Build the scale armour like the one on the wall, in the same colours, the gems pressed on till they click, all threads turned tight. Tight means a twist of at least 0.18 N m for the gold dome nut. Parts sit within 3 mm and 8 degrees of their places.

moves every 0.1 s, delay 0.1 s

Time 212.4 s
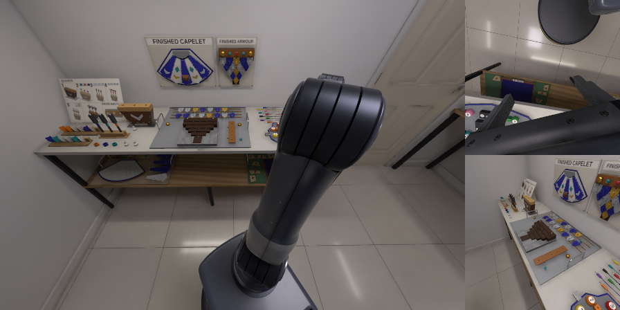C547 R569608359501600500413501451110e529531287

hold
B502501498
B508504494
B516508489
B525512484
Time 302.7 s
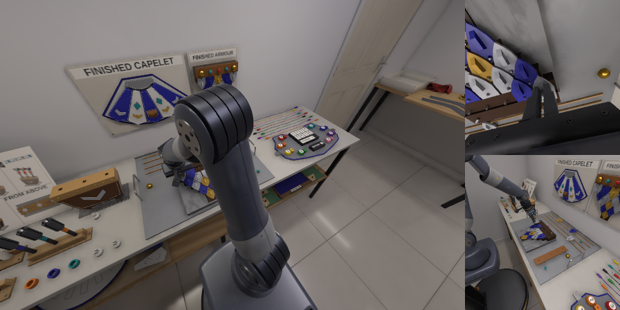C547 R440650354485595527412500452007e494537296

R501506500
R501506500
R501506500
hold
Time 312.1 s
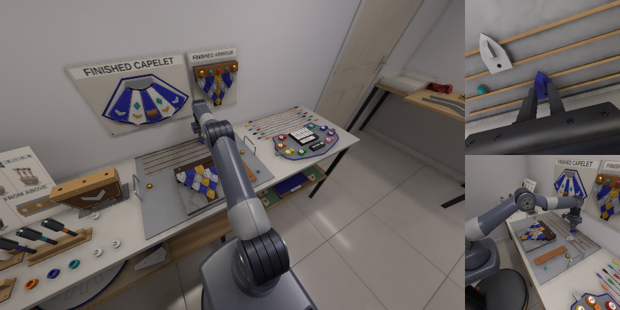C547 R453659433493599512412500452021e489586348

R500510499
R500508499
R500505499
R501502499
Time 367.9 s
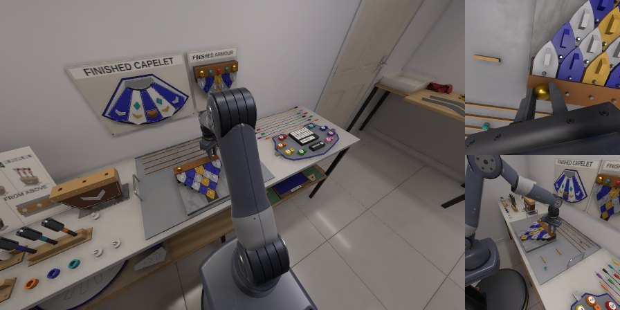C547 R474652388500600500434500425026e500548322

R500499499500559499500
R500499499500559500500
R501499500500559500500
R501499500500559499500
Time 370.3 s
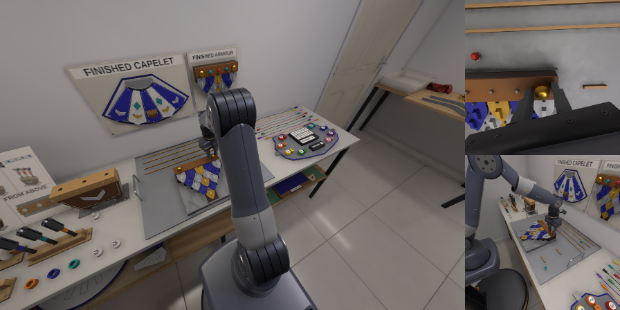C547 R473652388500600500572500569033e500548322

R501499499500441500500
R501500500500442500500
R501500499500441501500
R501499499500441501500
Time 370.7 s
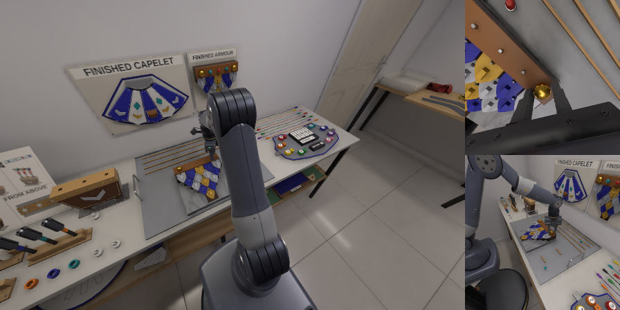C547 R474652388500600500486500599033e500548322

R500499499501441501500
R500499500501441500500
R501499500500441500500
R501500499500441500500
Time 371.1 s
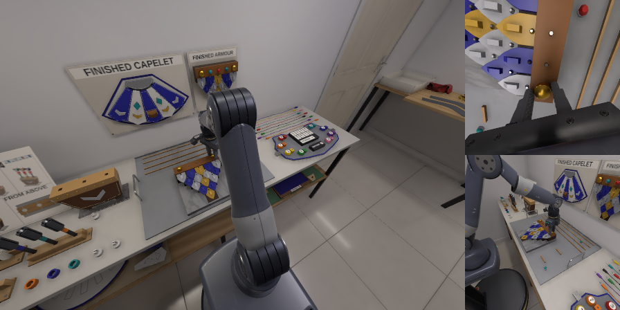C547 R473652388500600500420500560033e500548322

R501500499500441501500
R500499499500441501500
R501499500500442500500
R501499500501442500500
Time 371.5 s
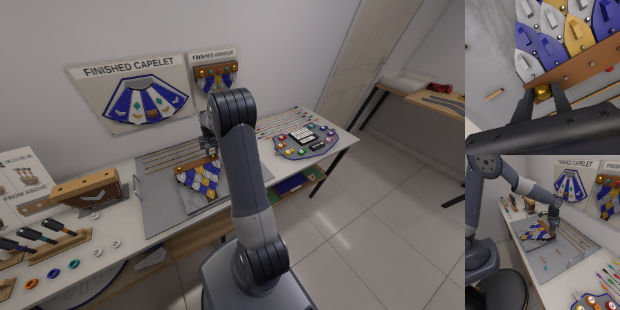C547 R474652388500600500407500464033e500548322

R500500499500441501500
R500499499500441501500
R501499500501441500500
R501499499501442500500
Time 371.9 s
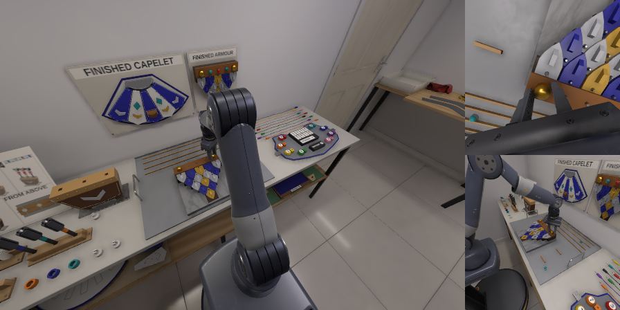C547 R474652388500600500470500405033e500548322

R500500499500442500500
R500500499500447501500
R501499500500458501500
R501499500500472500483
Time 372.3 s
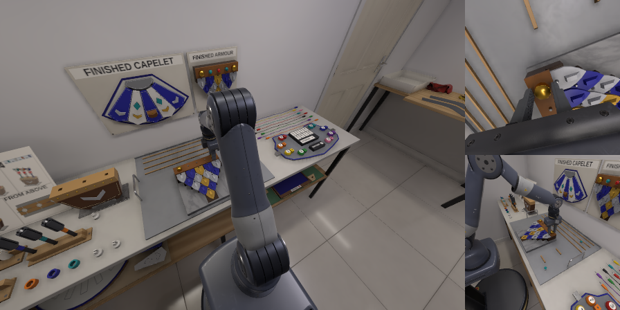C547 R473652388500600500542500409033e500548322

R501499499500487500500
hold
hold
R501499499500514500500
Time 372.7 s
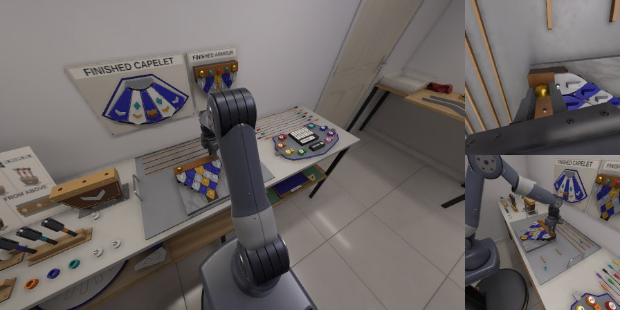C547 R474652388500600499564500423026e500548322

R501499499500537500500
R501499499500553499500
R501499499500558499500
R501499499500558499500
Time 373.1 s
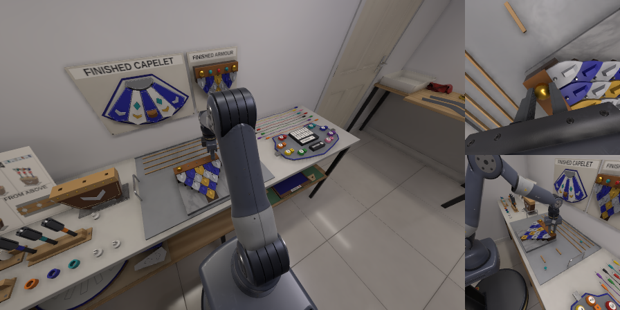C547 R474652388500600500510500401025e500548322

R501499499500559500500
R501499499500560500500
R501499500499560500500
R501499500499559500500
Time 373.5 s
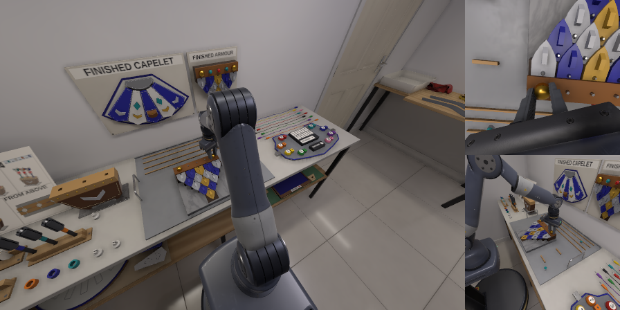C547 R474652388500600500429500429025e500548322

R501499500500559499500
R501499500500559499500
R501499500500559500500
R501499500500559500500
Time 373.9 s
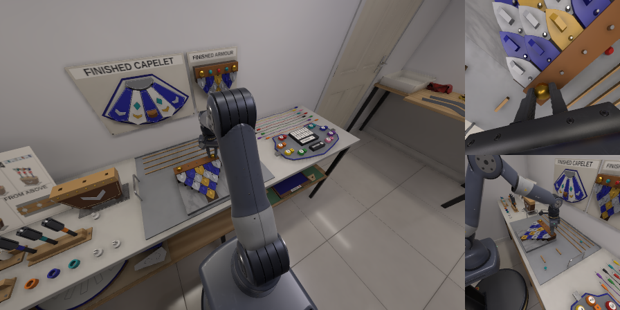C547 R474652388500600500401500511025e500548322

R501499500500559499500
R501499500499559499500
R501499499499559500500
R501499499500558499500
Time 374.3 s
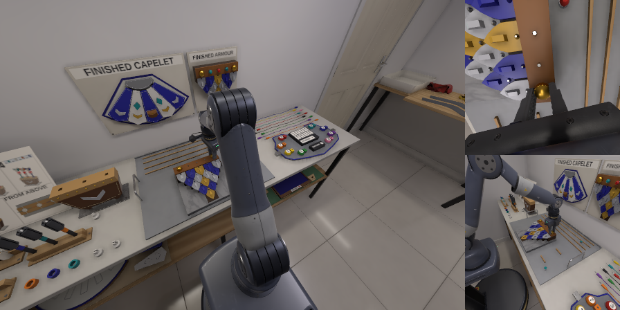C547 R474652388500600500438500578025e500548322

R501499499500559499500
R501499499499559500500
R501499499499559500500
R501499499499553500500
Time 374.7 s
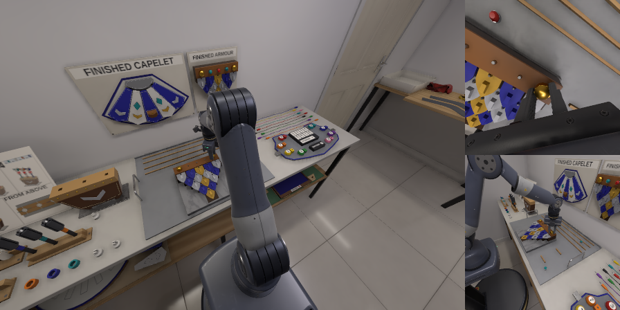C547 R474652388500600500532500595025e500548322

R501499499499543500500
R501499499500529500500
R501499499500512500500
R501499499500503500500
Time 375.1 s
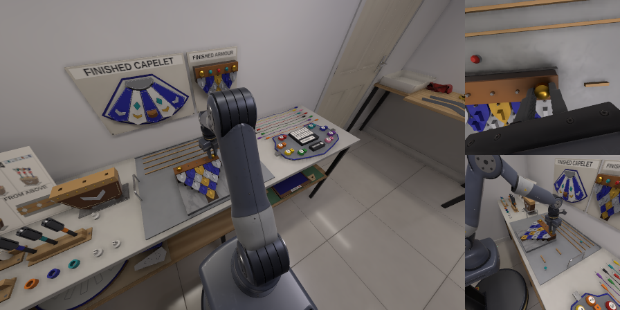C547 R474652388500600500577500564025e500548322

hold
hold
R501499499500500500510
R501499499500500500509
hold
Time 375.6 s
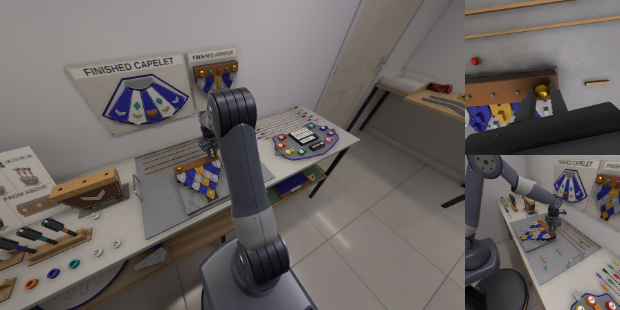C547 R474652388500600500577500563025e500548322

hold
R500500500500486500500
R500500500500463500500
R501499499500447500500
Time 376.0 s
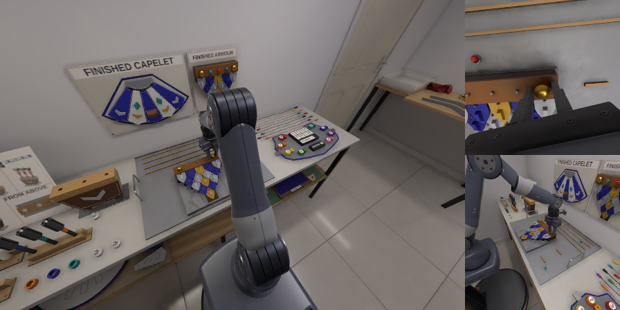C547 R474652388500600500572500570034e500548322

R501499499500442500500
R501499499500441501500
R500499500500441501500
R501499500500441501500
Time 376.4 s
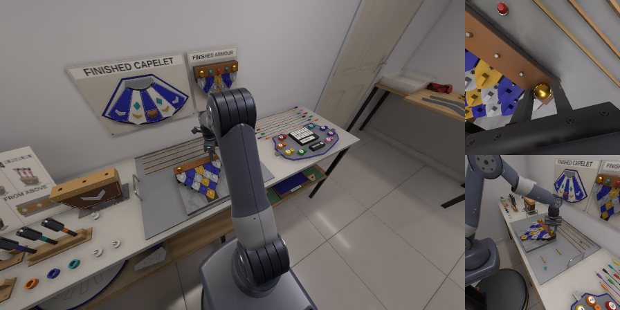C547 R474652388500600500496500600034e500548322

R501500499500441500500
R501500499501441500500
R500499499501442501500
R500499500500442501500
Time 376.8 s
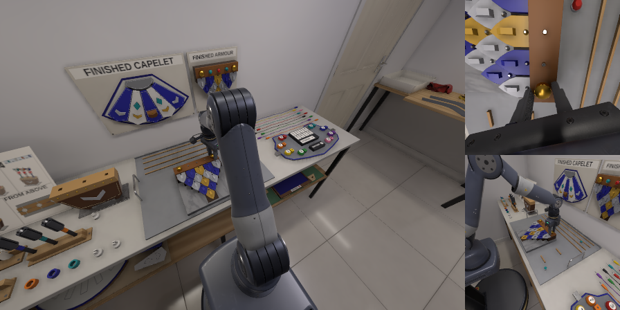C547 R474652388500600500420500559034e500548322

R501499500500441500500
R501500499500441500500
R500499499500441501500
R500499499500441501500
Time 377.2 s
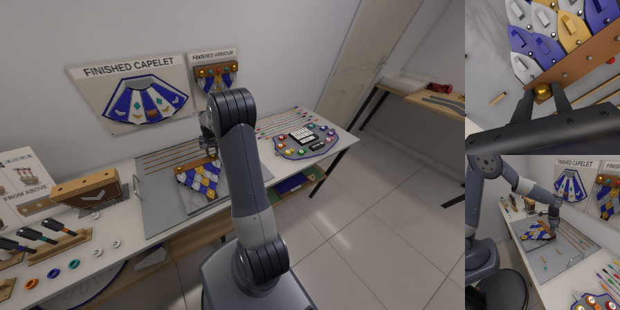C547 R474652388500600500403500475034e500548322

R501499500500441500500
R501500500501441500500
R500500499501441501500
R501499499500442501500
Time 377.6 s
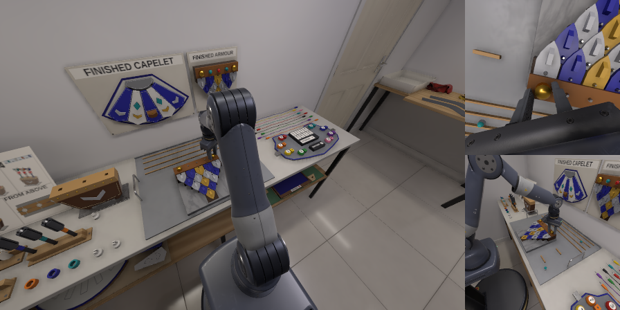C547 R474652388500600500459500409034e500548322

R501499499500441500500
R501499500500446500500
R500499499500457500500
R501500499501472501482
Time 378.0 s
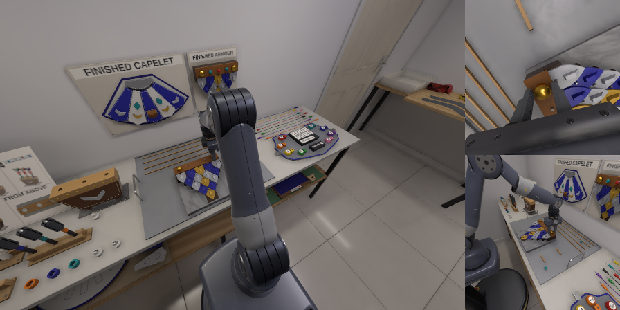C547 R474652388500600499542499409034e500548323

R501500499501488501500
R501499500500497500500
hold
R501499499500514500500
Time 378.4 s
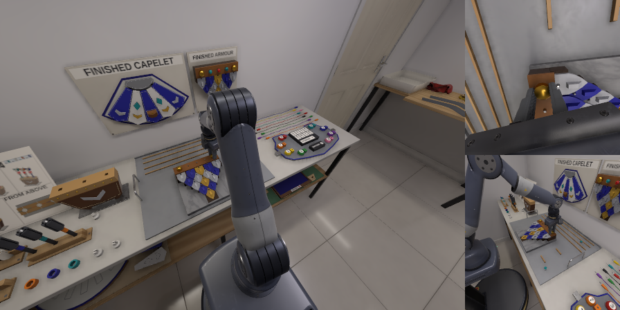C547 R474652388500600500564500423025e500548322

R501499499500537500500
R501499499499553499500
R501499499499558499500
R501499499499559499500
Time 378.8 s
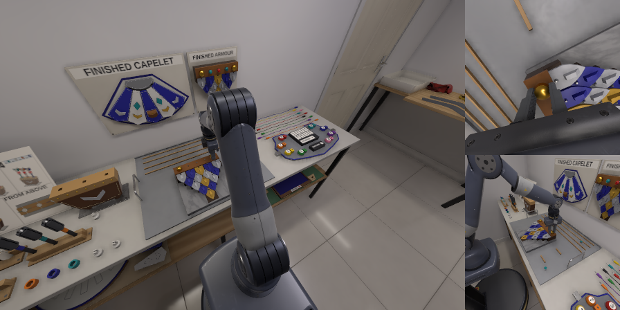C547 R474652388500600500532500405025e500548322

R501499499499559500500
R501499499499559500500
R501499500499559500500
R501499500499559500500
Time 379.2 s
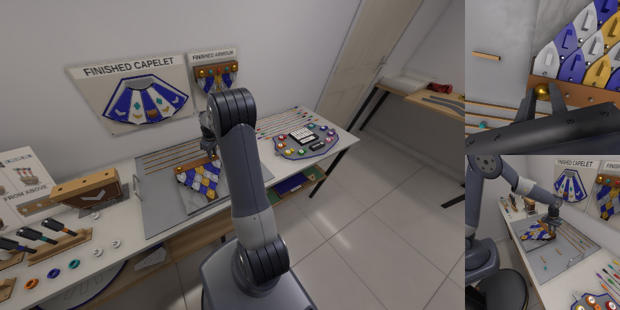C547 R474652388500600500438500422025e500548322

R501499500500559500500
R501499500500559499500
R501499500499559499500
R501499500500559499500
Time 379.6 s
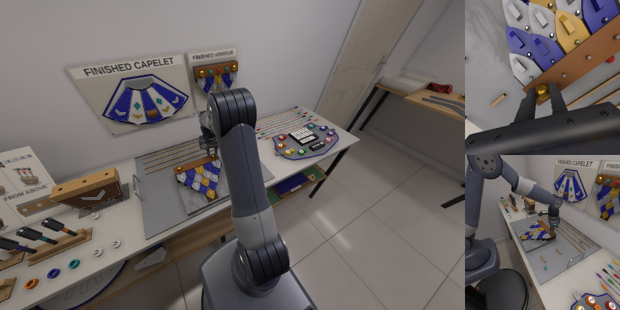C547 R474652388500600500400500500025e500548322

R501499500500559499500
R501499500500559499500
R501499500500558499500
R501499500499560499500
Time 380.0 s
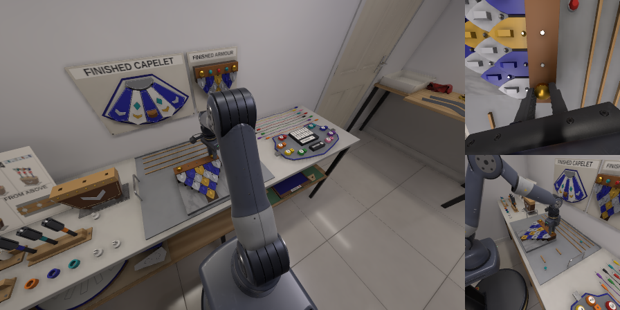C547 R473652388500600500437500577025e500548322

R501499500499559499500
R501499499499559499500
R501499499499559500500
R501499499500553500500
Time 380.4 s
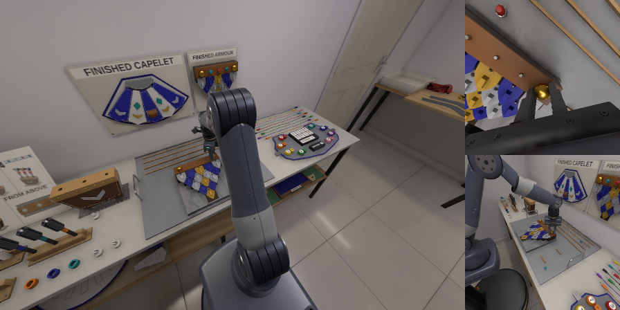C547 R473652388500600500522500598025e500548322

R501499499500543500500
R501499499499528500500
R501499499499513500500
hold
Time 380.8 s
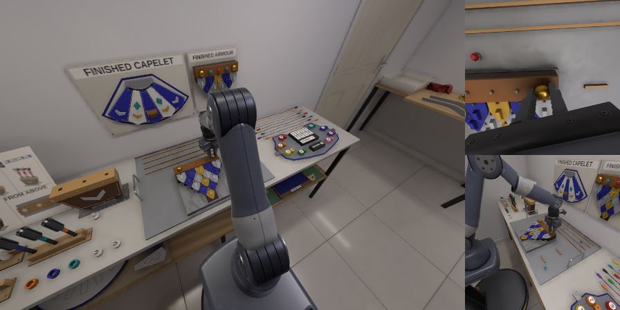C547 R473652388500600500575500566025e500548322

R501499499500500500500
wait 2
R501499499500500500510
R501499499500500500509
hold
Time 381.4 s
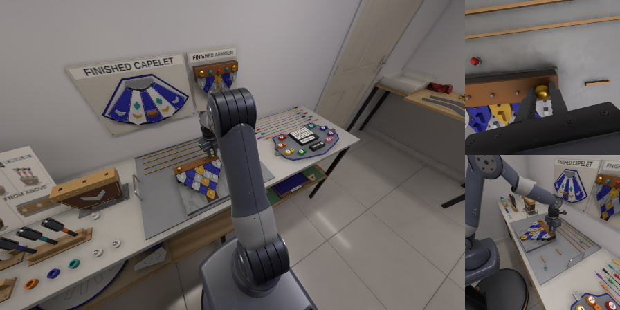C547 R474652388500600500577500563027e500548322

hold
R501499500500486500500
R501499500500463500500
R500500499500447500500
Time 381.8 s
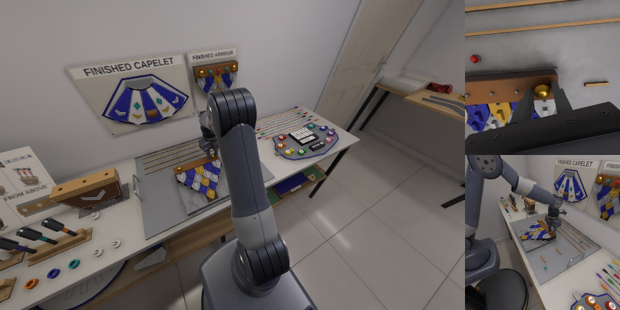C547 R474652388500600500572500570034e500548322

R500500499500442501500
R500499499500441501500
R501499500500442501500
R501499500501441501500
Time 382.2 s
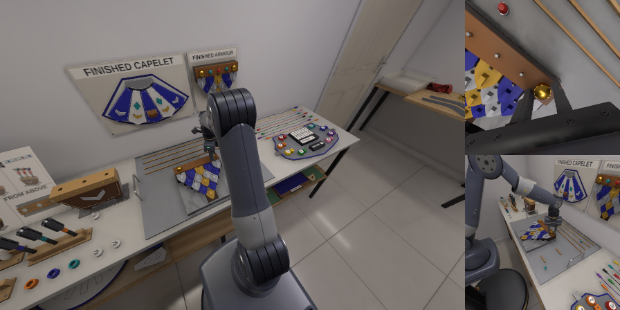C547 R474652388500600500507500600034e500548323

R501500499501441501500
R501499499500441500500
R500499499500442500500
R500499499500441500500
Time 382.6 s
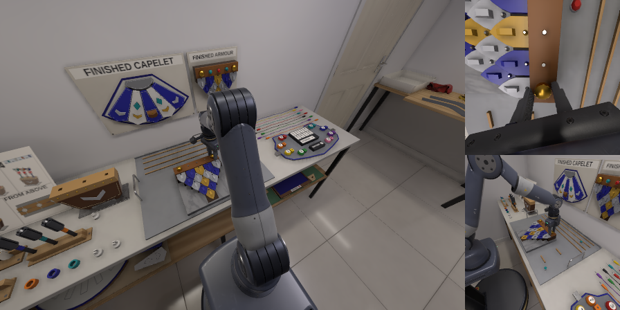C547 R474652388500600500420500560034e500548323

R501499499500441501500
R501500500500441501500
R501500500501441501500
R500499500501442500500
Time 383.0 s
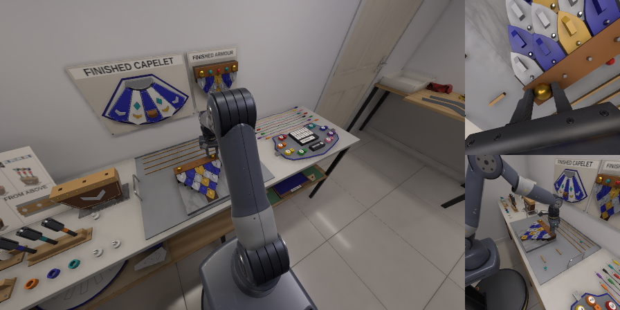C547 R474652388500600499403500475034e500549323

R501499499500441500500
R501500499500441500500
R501499499500441501500
R500499499500442501500
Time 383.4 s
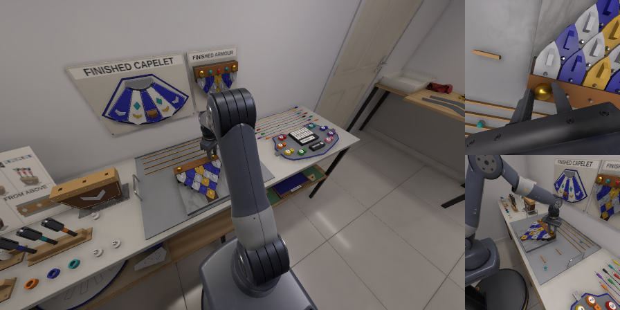C547 R474653388500600500459500409034e500549323

R500499500501441501500
R500499500501440501500
R501499499500441500500
R501500499500441500500
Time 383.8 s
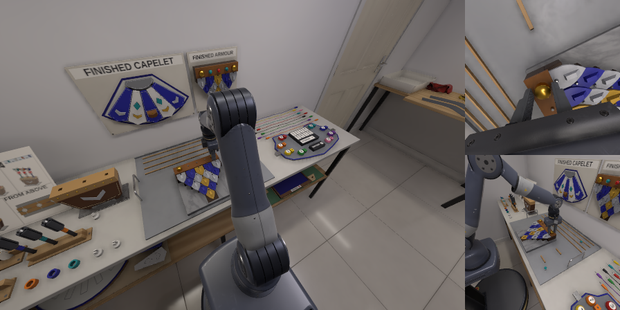C547 R473652388500600500534500406034e500548322

R501500500501441501500
R501499500501445501500
R501499499500452500500
R500499499500466500482
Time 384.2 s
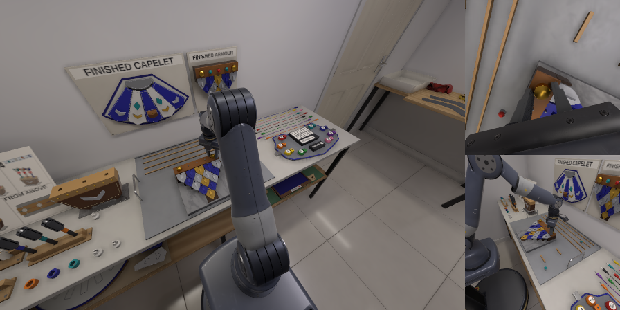C547 R474652388500600500597500477034e500548322

R500500499500484500500
hold
hold
hold
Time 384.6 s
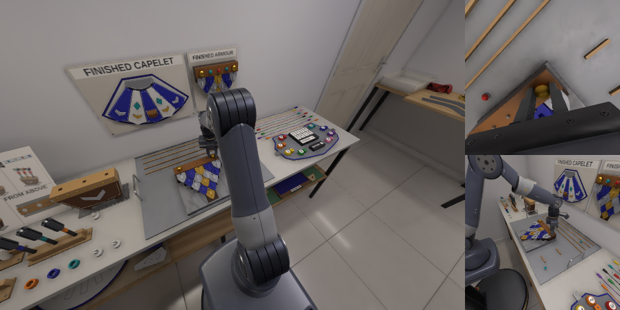C547 R474652388500600500600500508027e500548323

hold
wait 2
R501500499500523500500
R501500499500546500500
R501500499500554500500
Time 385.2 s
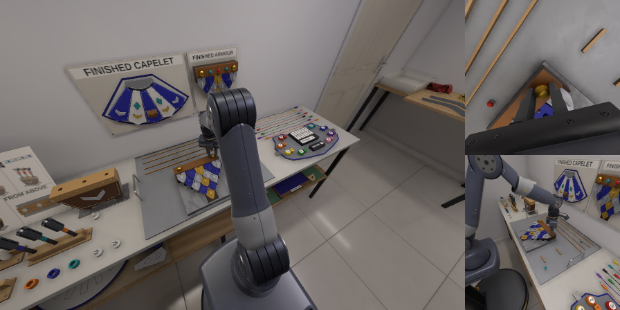C547 R474652388500600500599500484026e500548322

R501500499500555500500
R501500499500555499500
R501500499499555499500
R501500499499555500500
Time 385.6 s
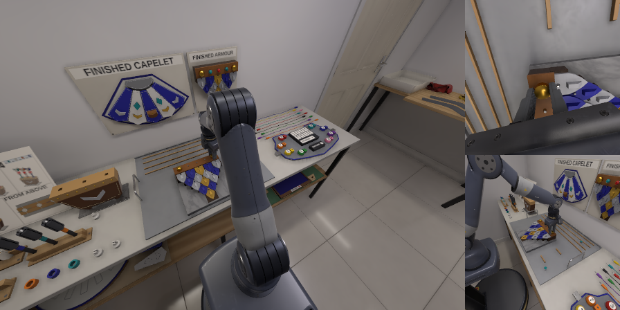C547 R474652388500600500554500416026e500548322

R501500499499555500500
R501500499499555499500
R501499499499555499500
R501499499499556499500
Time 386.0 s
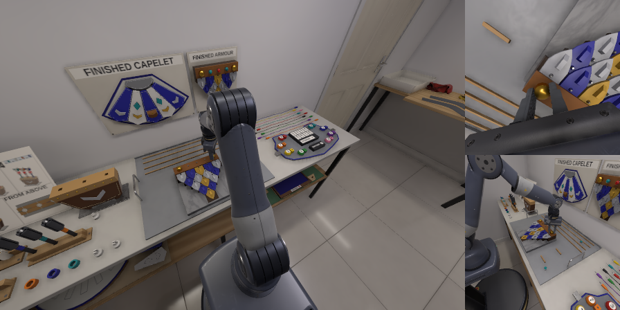C547 R474652388500600500475500403026e500548322

R501499499499555500500
R501499499500554500500
R501499500500555500500
R501499500499556500500
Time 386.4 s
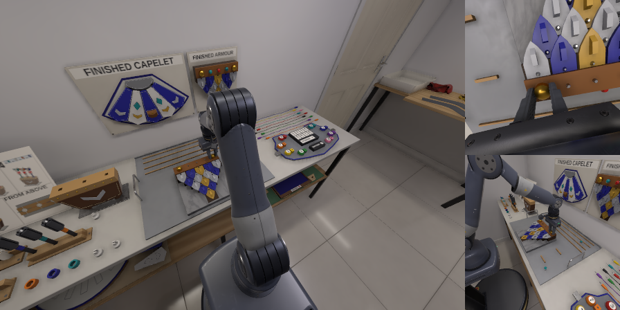C547 R474652388500600500417500444026e500548322

R501499500499556500500
R501499500500555500500
R501499500500556499500
R501499500500555499500
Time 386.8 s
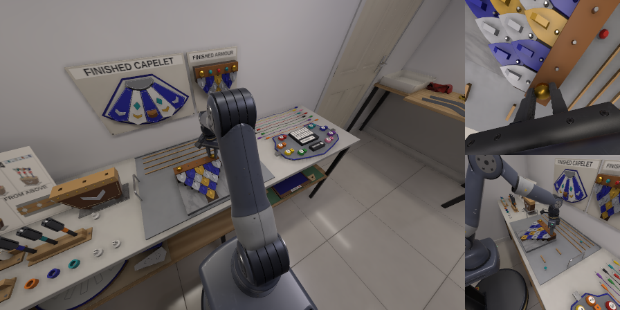C547 R474652388500600500406500535026e500548323

R501499499500554499500
R501499499500555500500
R501499499500556500500
R501499499500558499500
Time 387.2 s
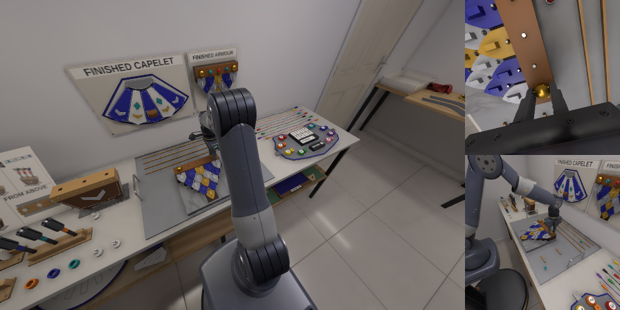C547 R474652388500600500461500592027e500548323

R500499499500556499500
R500499499500546500500
R500499500500535500500
R501500500500525500500
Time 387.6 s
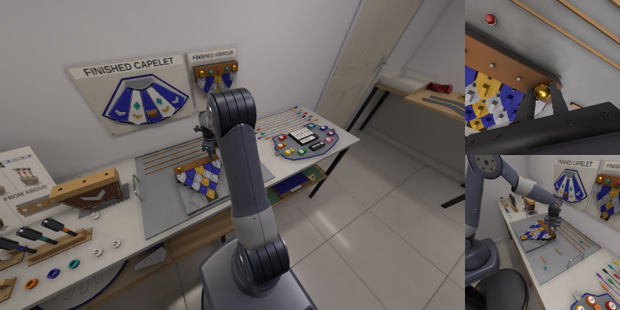C547 R474652388500600500532500595027e500548322

R501500500500516500500
R501500499500508500500
R501500499500504500500
hold
